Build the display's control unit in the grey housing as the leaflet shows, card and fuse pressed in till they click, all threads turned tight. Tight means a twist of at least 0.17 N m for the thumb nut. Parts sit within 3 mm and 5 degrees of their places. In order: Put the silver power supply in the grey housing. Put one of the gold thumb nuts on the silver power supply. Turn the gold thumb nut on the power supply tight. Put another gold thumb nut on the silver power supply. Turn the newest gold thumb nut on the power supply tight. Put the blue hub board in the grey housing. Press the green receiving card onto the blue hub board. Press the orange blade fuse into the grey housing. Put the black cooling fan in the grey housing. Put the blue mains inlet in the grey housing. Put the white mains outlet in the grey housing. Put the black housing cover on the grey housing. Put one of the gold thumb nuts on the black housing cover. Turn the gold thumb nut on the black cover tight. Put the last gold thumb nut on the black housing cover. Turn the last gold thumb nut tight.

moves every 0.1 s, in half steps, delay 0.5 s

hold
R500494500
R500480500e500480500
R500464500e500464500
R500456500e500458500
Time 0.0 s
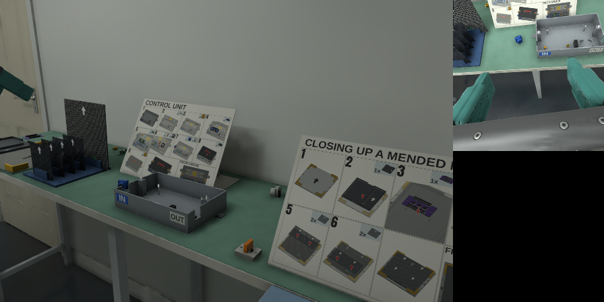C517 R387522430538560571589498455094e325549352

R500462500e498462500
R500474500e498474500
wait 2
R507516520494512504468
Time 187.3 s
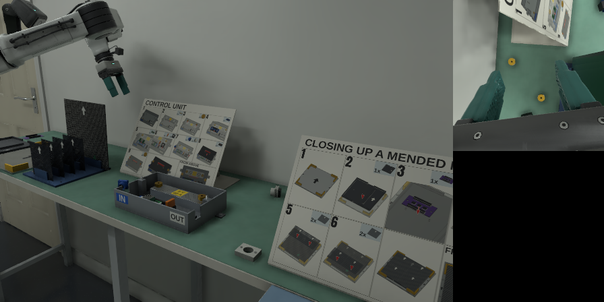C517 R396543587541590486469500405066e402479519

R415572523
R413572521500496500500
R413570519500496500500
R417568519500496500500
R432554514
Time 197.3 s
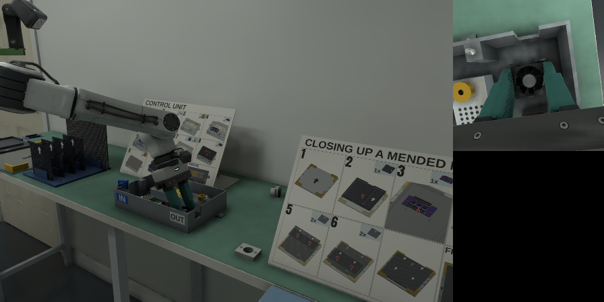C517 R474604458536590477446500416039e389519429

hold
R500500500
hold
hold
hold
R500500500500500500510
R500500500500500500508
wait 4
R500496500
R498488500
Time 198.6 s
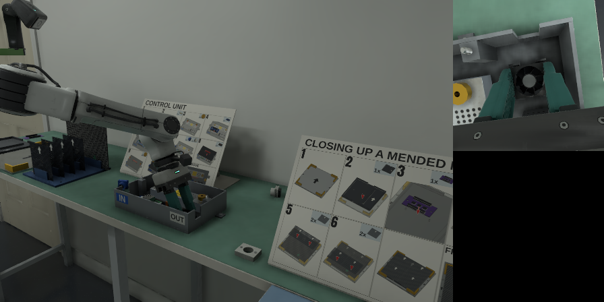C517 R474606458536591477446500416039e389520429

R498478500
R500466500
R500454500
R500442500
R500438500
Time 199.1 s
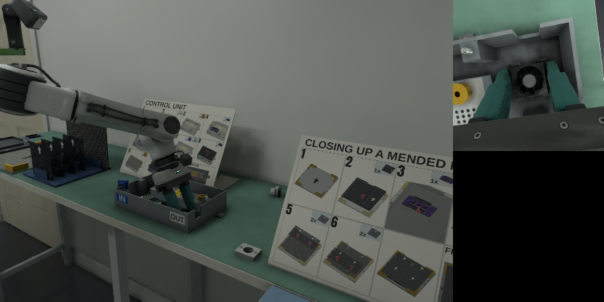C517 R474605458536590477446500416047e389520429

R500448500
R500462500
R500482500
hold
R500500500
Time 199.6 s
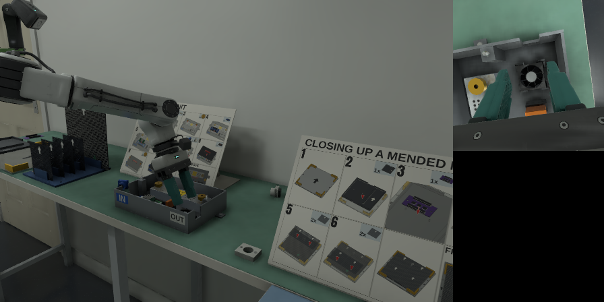C517 R474594458536590477446500416047e388514428

hold
R490498508500496500504
R469498527500480500500
R447498546502460500500
R432500562500440502500
R424500568496428502500
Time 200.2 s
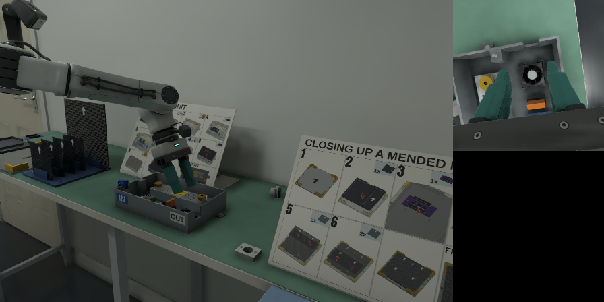C517 R474587458536590477446500416047e388509427

R424500566492422504500
R428500562488422504500
R432500560486422504500
R434500558486422506500
R434500556486422506500
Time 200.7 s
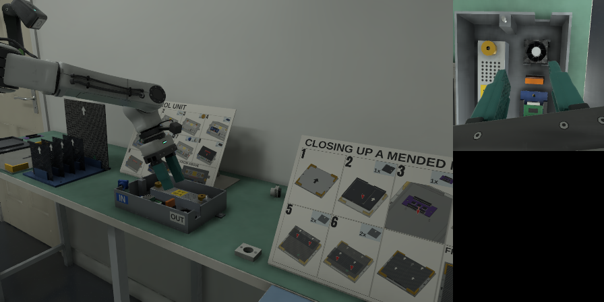C517 R464587467540591488471500404051e382507422

R432502558490420506500
R428500558496420508500
R424500560504422512500
R418500567511424516500
R420500565511432516500
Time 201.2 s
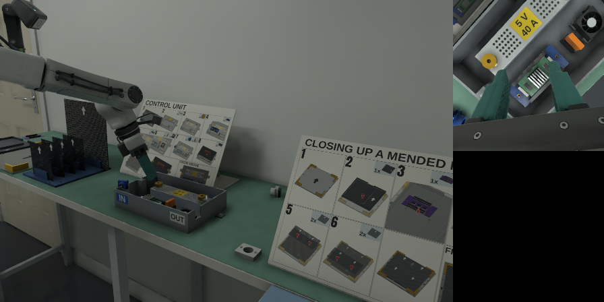C517 R444587484538592507542489410051e377502418

R434500552508450510500
R455500535504470506500
R479500517
R494500504500496502500
hold
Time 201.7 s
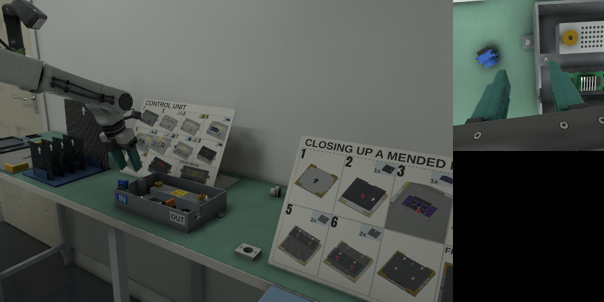C517 R424587500518594528592494462051e376503417

hold
hold
hold
hold
R500526502
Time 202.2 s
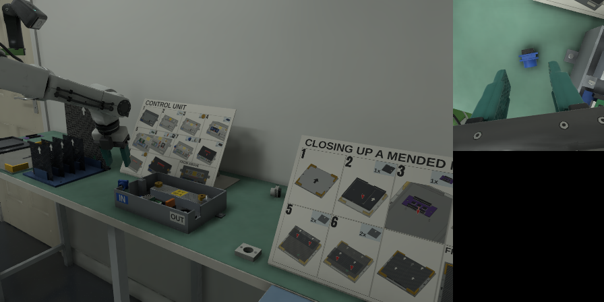C517 R414587508505594534599500487051e377507418

R500554502
R500568502
R500568500
R500560500
R498546500
R498532500
R500522500
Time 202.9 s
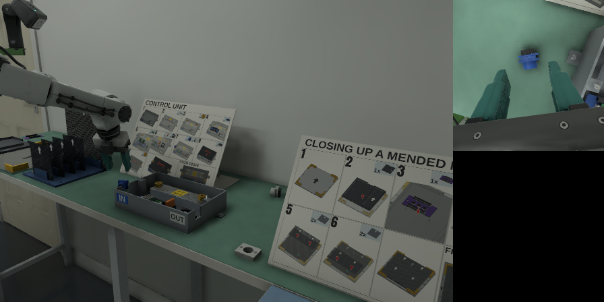C517 R414593509504594534599500487051e378510418

hold
R500502500
R500500500500500500460
R500500500500500500460
R500498500500500500460
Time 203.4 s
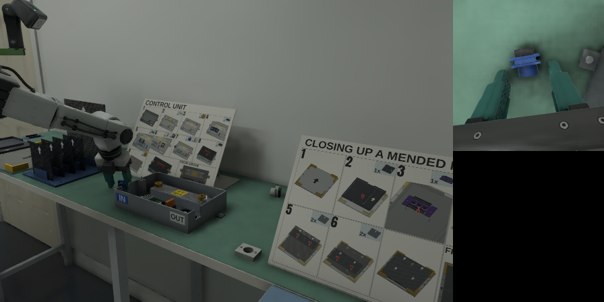C517 R414608509504594534599500487051e380520420

hold
hold
R500500500500500500460
R500500500500500500463
hold
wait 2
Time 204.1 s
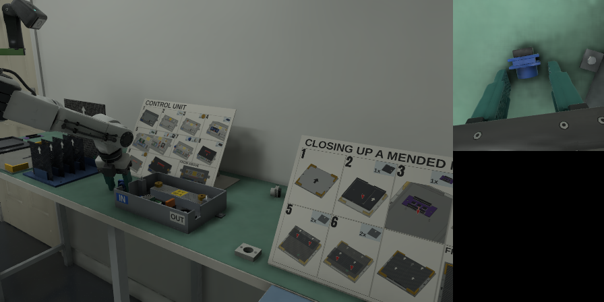C517 R414609509504594534599500487046e380521420

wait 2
R498486500
R498472498
R500452498
R500438500500502500500
R502428498500516500500
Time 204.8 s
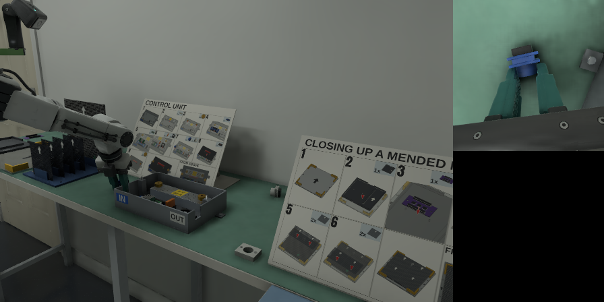C517 R414609509504594534599500487024e380521420

R504426496500532500500
R506442494500554500500
R506462494500572500500e496458500
R508474490500582500500e500474502
R509480484500584500500e504480504
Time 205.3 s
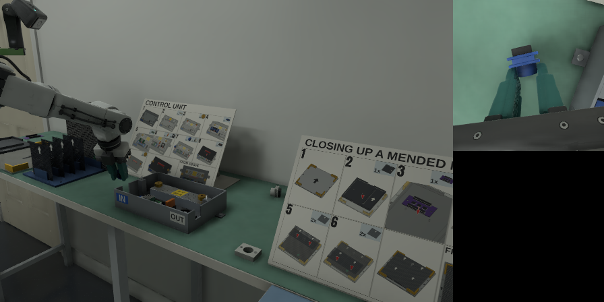C517 R414598509505594534599500485024e379514419

R509488478500582500500
R509496474500582500500
R509498472500584500500
R507500472500584500500
R505500472500582500500
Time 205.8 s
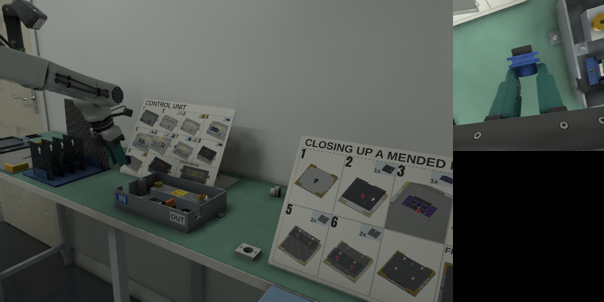C517 R416585506523594525573500432024e377502418

R505500470500582500500
R505500466498584500500
R507506464498578500500
R505522472500554500500
R501538482500528500500
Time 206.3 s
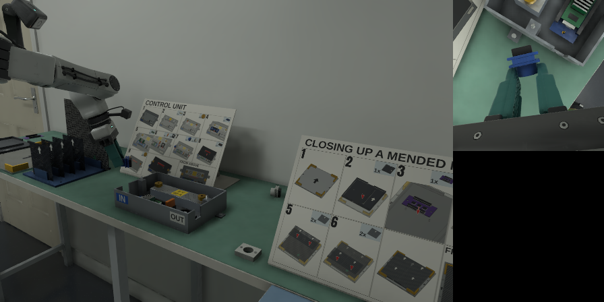C517 R418585499534594502505500400024e381503421

R500536492500510500500
R500526498
R500512500
R500504500
hold
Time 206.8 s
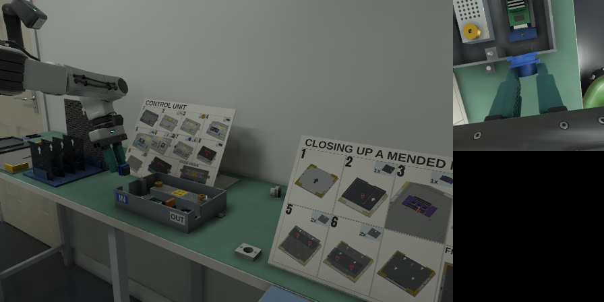C517 R420588491529594481445500417024e385509424

hold
hold
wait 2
R500502500
R502506500500502502500
R502508502
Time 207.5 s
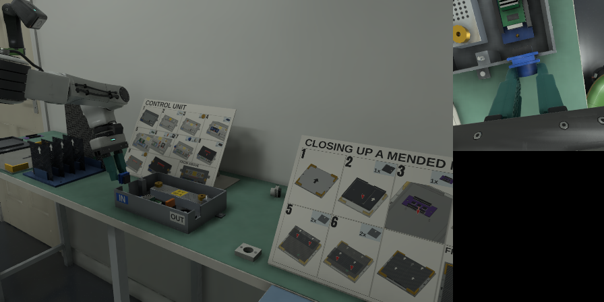C517 R420593490528594481443500418024e385513424

R502508502
R500510500
R500510500
R500510500
R500510500
R500510500e502500500
R500510500e502502502
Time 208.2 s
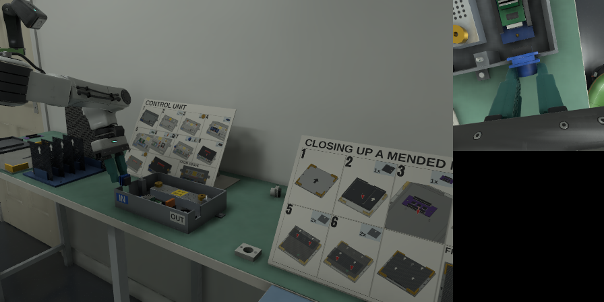C517 R420595490527594480442500418024e386514425

R500510500e502504502
R500510500
R500510500
R498510500
R498512500
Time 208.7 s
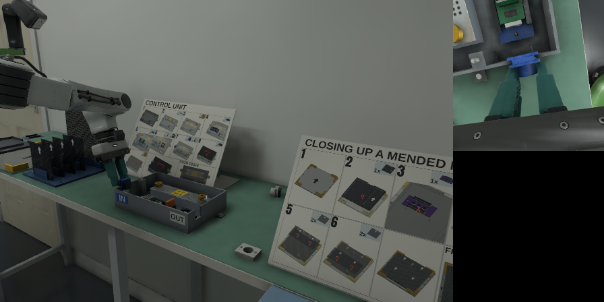C517 R420598490527594481442500418024e386516425

R500512500
R500508500
hold
hold
R500502498500500500510
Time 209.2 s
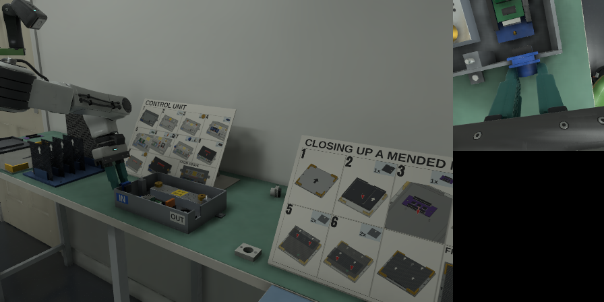C517 R420601490527594480442500418024e386517426

R500502498500500500508
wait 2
R500500500
hold
R500492500
R500482500
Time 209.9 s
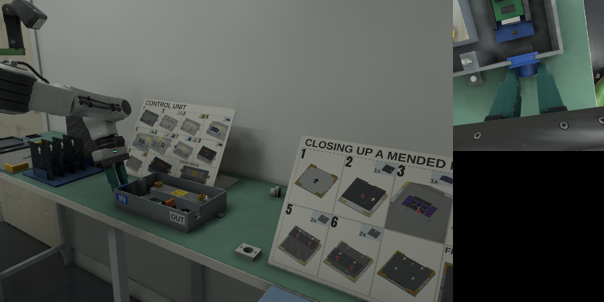C517 R420602490528594480442500418024e386518426

R500466500
R500450500
R500442500
R498446500
R500462500
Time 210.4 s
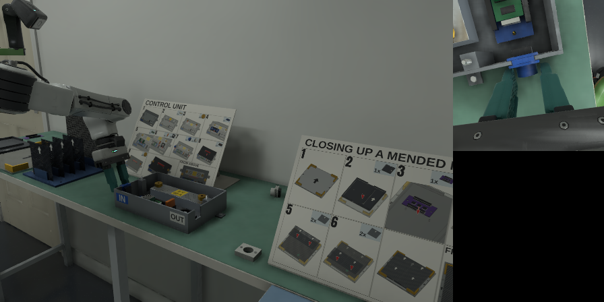C517 R420601490528594480442500418032e386518426

R500484500
hold
hold
R504498512498480506527
R511498522496456510500
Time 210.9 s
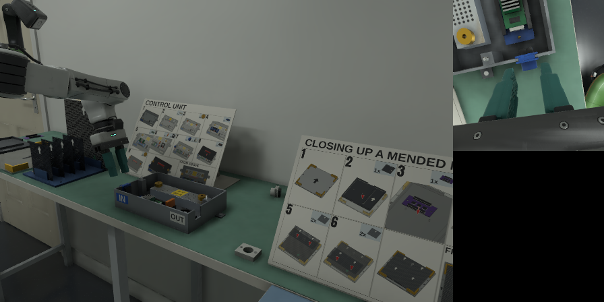C517 R420588490528594480442500418032e385510425

R513498528494438512500
R513498528492426514500
R513498526490420514500
R511498524486420512500
R511498522484420511500
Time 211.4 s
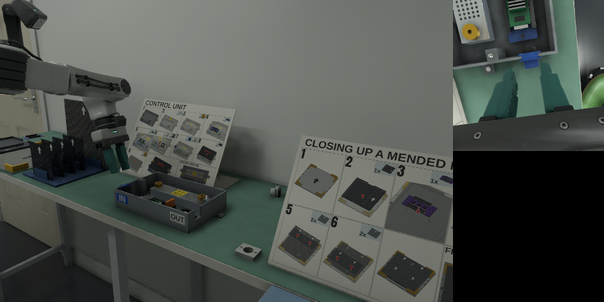C517 R421587492527595482451497413032e386508425

R513498520484420509500
R511498520482422507500
R511498520482422503500
R513498522482420499500
R515498520482420497500
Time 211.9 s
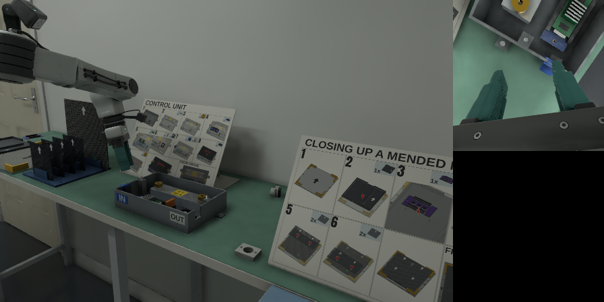C517 R424587499524597491520486403059e389503429

R515496522482420495500
R515496524484420493500
R515496528486420488500
R517496529488424486500
R515496526492438488500
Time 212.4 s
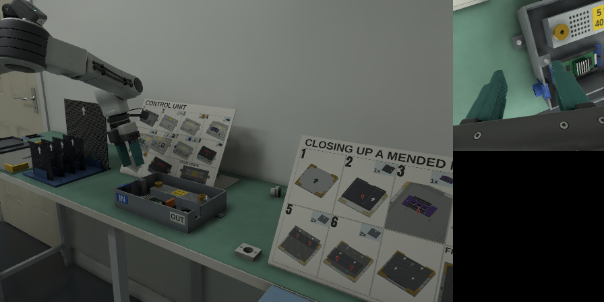C517 R428587504527596493580473446059e393497435

R511498522496456492500
R506498512498476496500
hold
hold
R500500500
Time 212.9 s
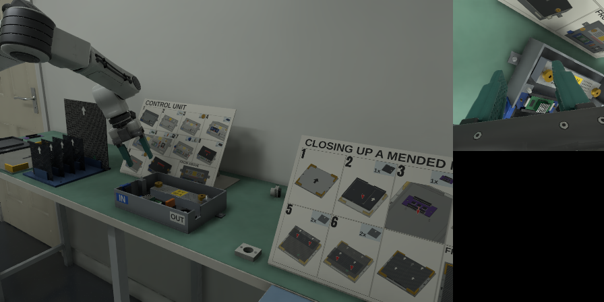C517 R432586511538592503591462516059e394492438

hold
B503495500
B508487500
B513479500
B518471500
B522463500
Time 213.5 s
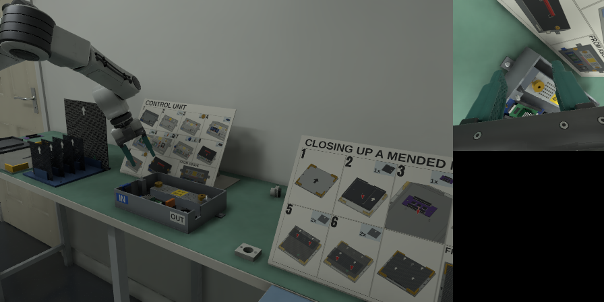C517 R433586513540591508586460530059e394491439

B526456500
B530451500
B532448500
B533445500
B534444499
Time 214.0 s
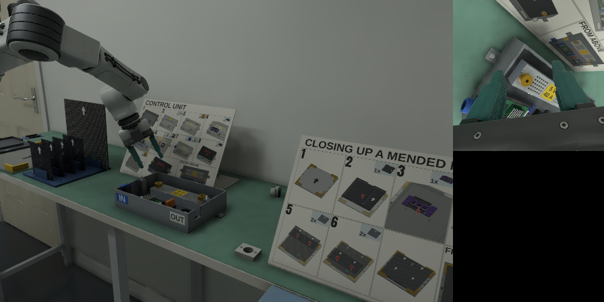C517 R442586508540591508586460530059e404491433

B534445499
B532448500
B529451500
B527456500
B523463500
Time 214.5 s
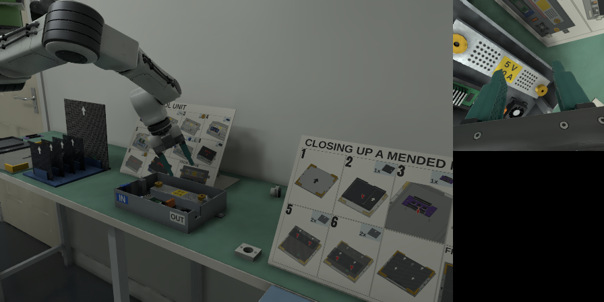C517 R470586491540591508586460530059e431491416

B518471500
B513479500
B507487500
hold
hold
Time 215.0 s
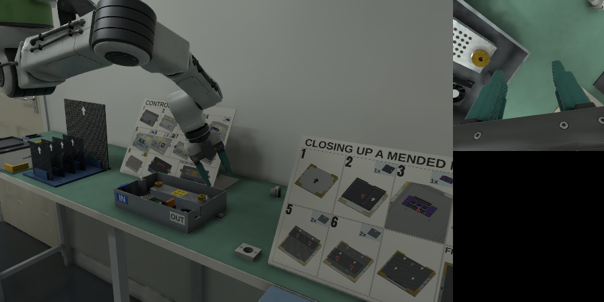C517 R498586473540591508587460530059e459491399

hold
hold
hold
R512500508500522502500 B500500500
R523502517500546504500
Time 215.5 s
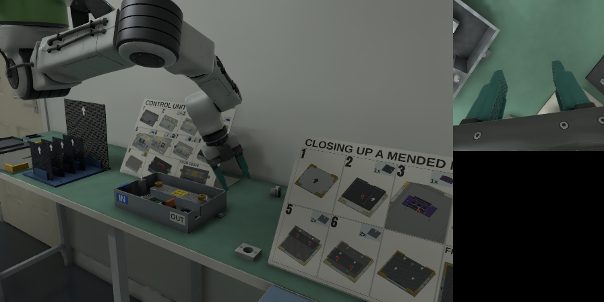C517 R508586467540591508587460530059e469491392

R529502523500564508500
R527500523500576508500
R525502521502582508500
R523502521502582508500
R521502519504582508500
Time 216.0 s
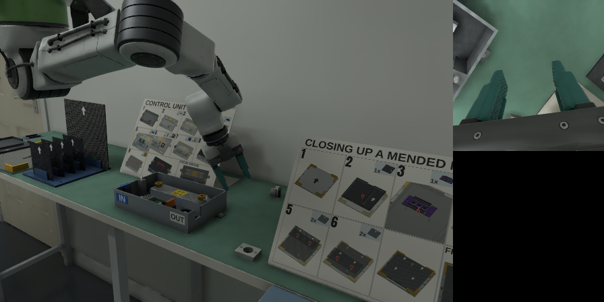C517 R509586467540592505588460524059e470492394

R517502521506582506500
R517502519506582504500
R517500521508582504500
R517500521508580502500
R517500521508580502500
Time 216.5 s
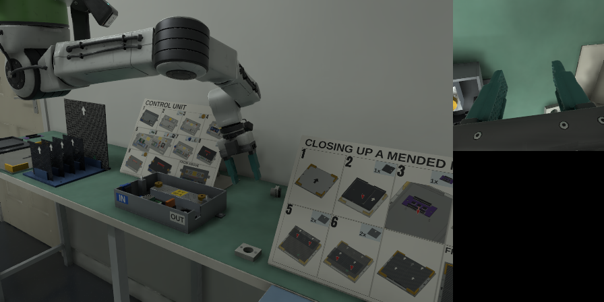C517 R516586473527595482586468460059e481498410

R515502524510582500500
R517502521510582498500
R517502523508580498500
R519502525508580496500
R521500525508582494500
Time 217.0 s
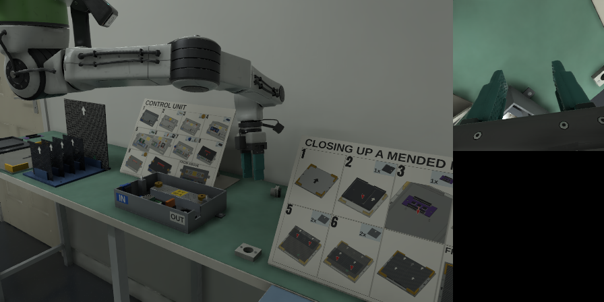C517 R521587479506597476534475409059e485506422

R521500523508582494500
R523500525506582492500
R525500527504582490500
R527502527504582490500
R529502527504582490500
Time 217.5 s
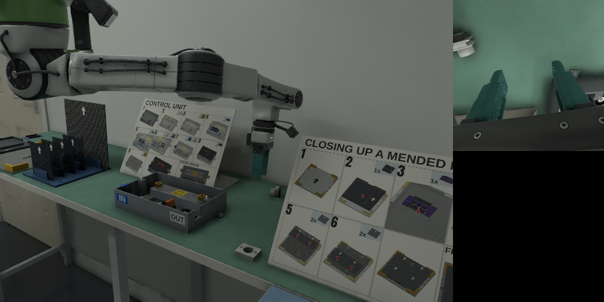C517 R526587486492599486460484410059e486511427

R531500529502582490500
R533500531500578492500
R531500527500564492500
R523502521498546494500
R512500512498524496500
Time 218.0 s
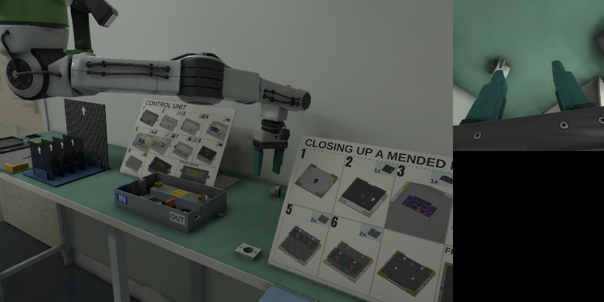C517 R532588493493600498407493464059e487513430

R504500504500508498500
hold
hold
hold
R500526506
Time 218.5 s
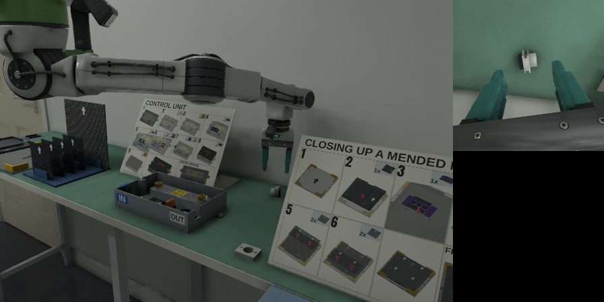C517 R540588500500600500403500526059e488514439

R502552512
R502568512
R500568506
R500560504500498500500
R500548500
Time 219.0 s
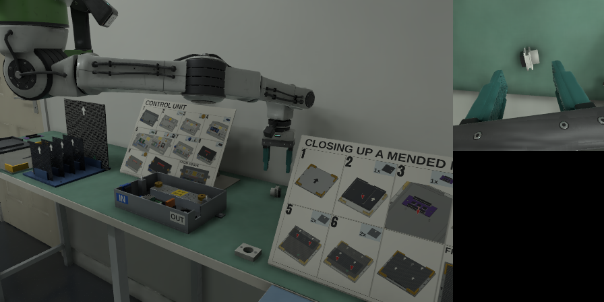C517 R541589501501600500405501530059e488514439

R500534500500500500500
R500522500
R500510500
hold
hold
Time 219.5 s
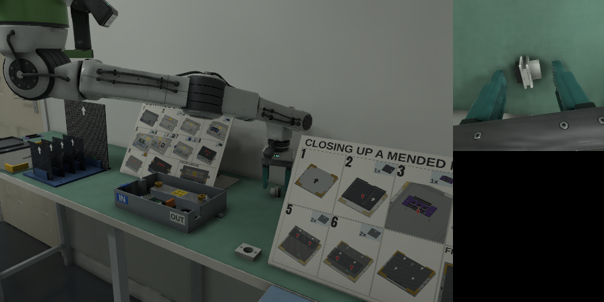C517 R541606503500600500404500529059e487524445

R500498500500500500460
R500498500500500500460
R500498500500500500460
hold
R500500500500500500460
R498500500500500500460
hold
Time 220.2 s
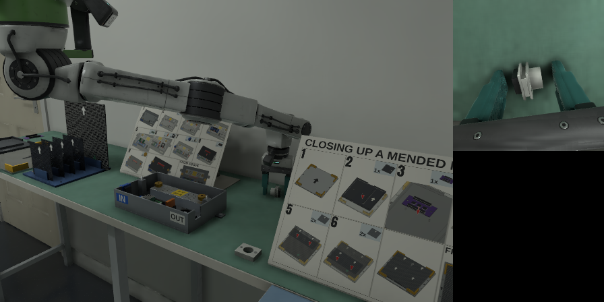C517 R541610503500600500404500529059e487527446

hold
hold
hold
hold
hold
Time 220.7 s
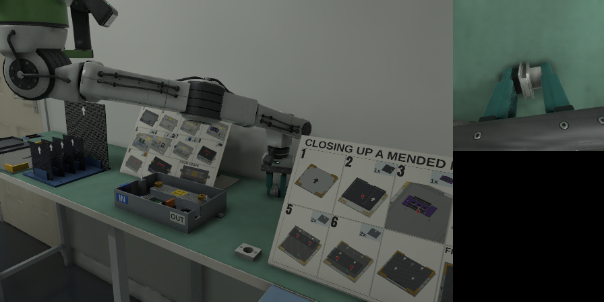C517 R541610503500600500404500529032e487527446

R500486500
R500472500
R500452498
R496436496500498500500
R486416488500486500500
R473410477500470502500
R457430459500448502500
R442460448500428502500
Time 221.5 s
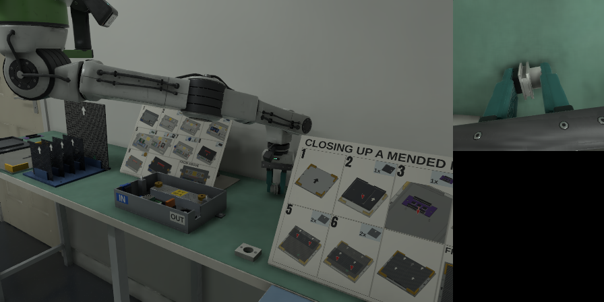C517 R541606503500600500404500529032e487525445

R440482446500420502500
R442494450500418502500
R446500452498418502500
R448500454498418500500
R451500456500418500500e478504439
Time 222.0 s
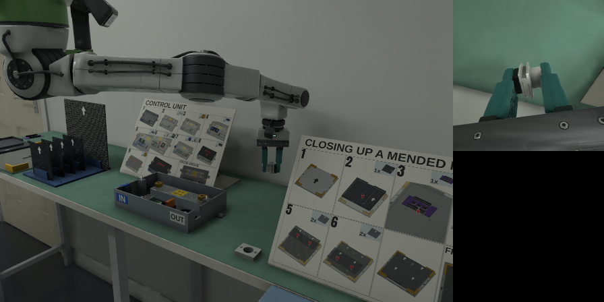C517 R534587496501600500400501500032e487512433

R453500455500418502500e478506445
R455500457500418502500e476500447
R455500457500418500500e476494453
R453500457500418502500
R451500458500418502500
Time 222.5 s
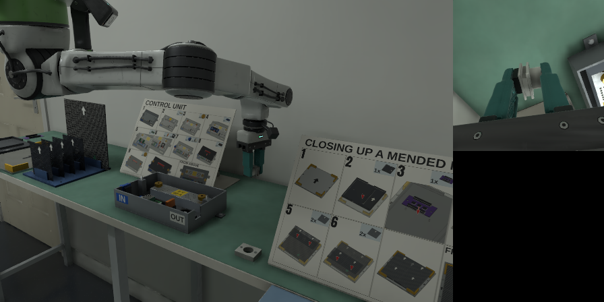C517 R519585483501600499428500430032e483508414

R451500456500420500500
R448498454500420500500
R446498450500418502500
R442500448498420502500
R438504444500424500500
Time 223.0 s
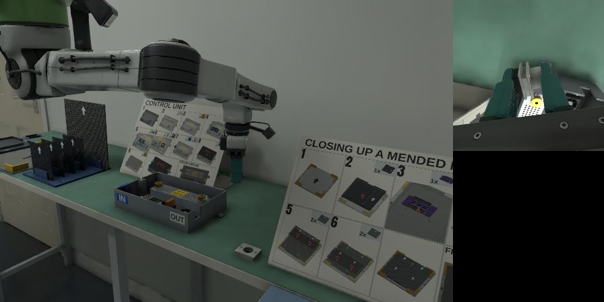C517 R507586471500600500498500400032e476508399

R436512444500434500500
R451524456500458502500
R469534473500482502500
R486532486
R496524496
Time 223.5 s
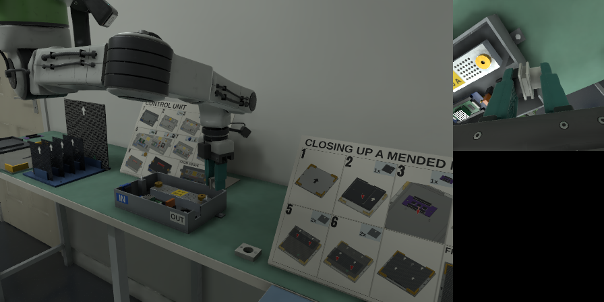C517 R492586458500600500567499426032e466505385

R500512500
R500504500
hold
hold
hold
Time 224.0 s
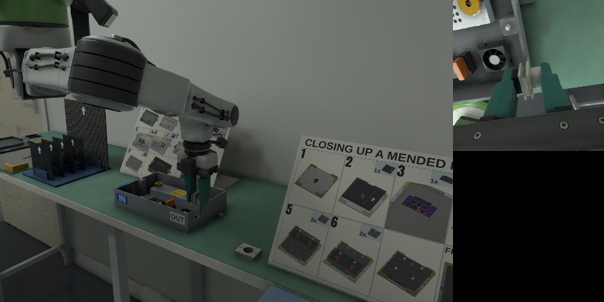C517 R483593449500600500584500446032e457507375

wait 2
R500500500
R500504500
R500508500
R500510502
R500510502
R500510500
R500510498
